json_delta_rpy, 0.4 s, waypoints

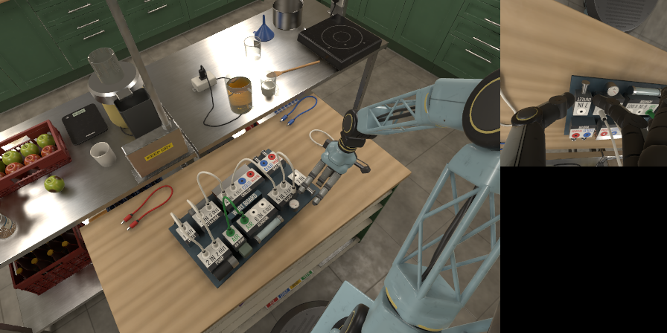R 409 -422 141, 16 17 -97, -1 99 17, 31, tips 0 -28 175, 30 125 157, 0 26 178, -30 124 157. Base. Camera 194 151 1087, 40 -38 -83, -76 -65 -7

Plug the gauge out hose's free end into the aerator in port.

{"arm": {"position": {"x": 55.1, "y": 82.3, "z": -12.4}, "rotation": {"roll": 2.3, "pitch": -26.4, "yaw": 9.6}, "thumb": {"thumb_x": 0.0, "thumb_y": 0.7, "thumb_z": 0.0}, "index": {"index_x": 0.0, "index_y": 0.6, "index_z": 0.1}, "middle": {"middle_x": 0.0, "middle_y": -0.3, "middle_z": -0.1}, "ring": {"ring_x": 0.0, "ring_y": -0.5, "ring_z": 0.4}}}
